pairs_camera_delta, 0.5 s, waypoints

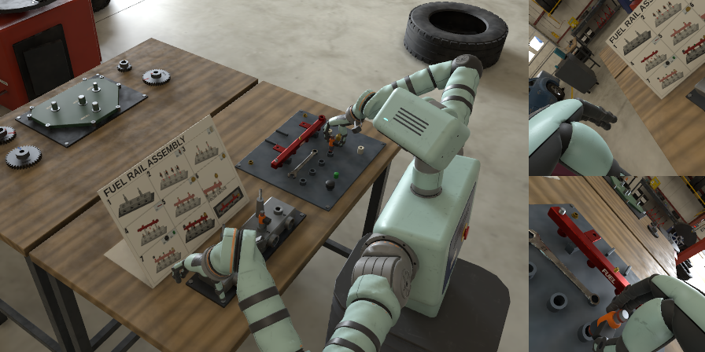R 234 -119 1822, -3 75 66, -82 -39 41, 29, tips 13 18 104, 20 59 106, 5 59 105. L -128 223 1103, -3 75 66, 87 34 -36, 81, tips 13 10 103, 18 -89 104, 3 -89 105. Base. Camera 1170, 3 -75 -66

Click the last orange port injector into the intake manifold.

R: position x=-33 y=+15 z=-65 grip=-16 thumb thumb_x=+1 thumb_y=+17 thumb_z=-4 index index_x=-1 index_y=-7 index_z=-2 middle middle_x=+0 middle_y=-8 middle_z=-2 | L: position x=+0 y=+0 z=+0 | base forward=+0 left=+0 turn_left=+0.0
